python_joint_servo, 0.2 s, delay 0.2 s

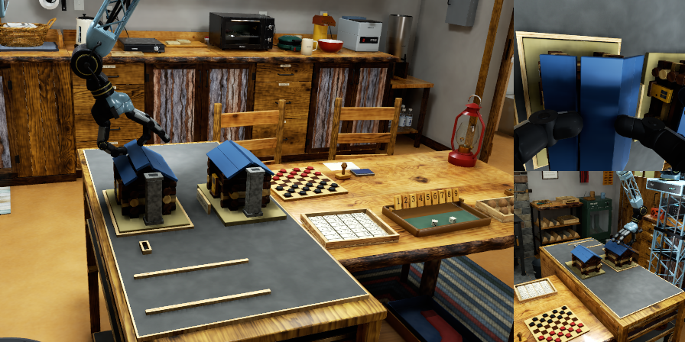R joints 2 72 7 138 7 -55 -7, 474 33 1042, 42 0 -91, 91 0 42, 32, tips 0 -29 159, 30 95 176, 0 26 160, -30 95 176. Torso joints 961. Camera 226 -1469 1564, 37 86 -36, 93 -37 7
arm.servo_j([0.036, 1.262, 0.114, 2.403, 0.124, -0.964, -0.121])
arm.gripper.move(0.032)
arm.move_thumb(0.000, -0.029, 0.159)
arm.move_index(0.030, 0.095, 0.176)
arm.move_middle(0.000, 0.026, 0.160)
arm.move_ring(-0.030, 0.095, 0.176)
torso.move(0.961)

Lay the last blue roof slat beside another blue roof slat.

arm.servo_j([0.038, 1.286, 0.109, 2.394, 0.115, -0.995, -0.119])
arm.gripper.move(0.017)
arm.move_thumb(0.000, -0.016, 0.152)
arm.move_index(0.030, 0.096, 0.175)
arm.move_middle(0.000, 0.006, 0.150)
